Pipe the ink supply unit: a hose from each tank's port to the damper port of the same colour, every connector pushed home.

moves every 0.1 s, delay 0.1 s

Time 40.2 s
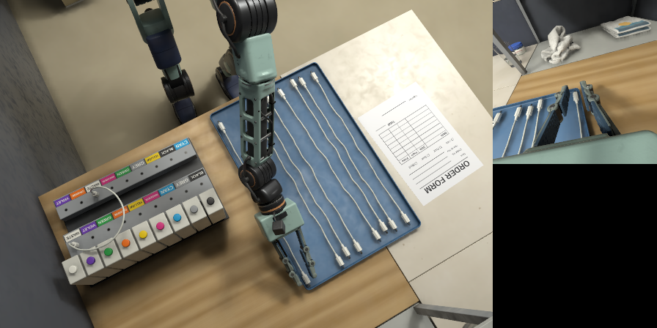C575 R535777255539546420411496454023e503681372

R504508502495500511500e527520518
R504506501495500509500e522518518
R503506501496500505500e513516512
R501509501498500502500e506516507
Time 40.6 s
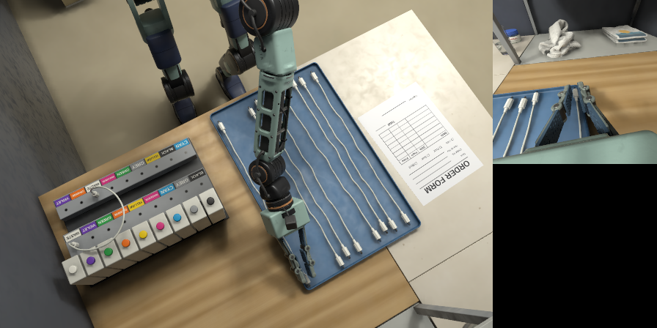C575 R537780256532545417414477454016e515690380

R499509500e502512505
R500508500e502512505
Re501506503
hold
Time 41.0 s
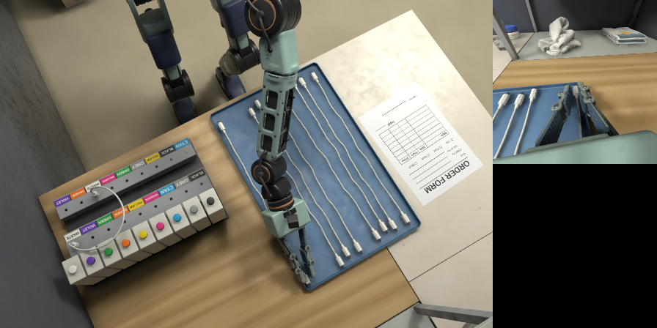C575 R537782256532544416414476455016e515694381

hold
R500502501
R500500501
R502500502
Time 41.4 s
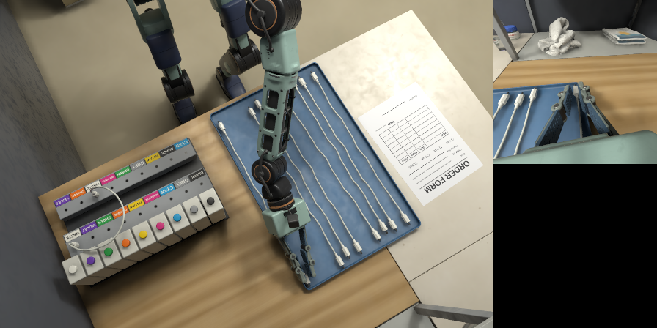C575 R537782256532544416414476455016e516693381

R505500503502500498500
R508500503502500497500
R507500503502500497500
R505501503503500495500
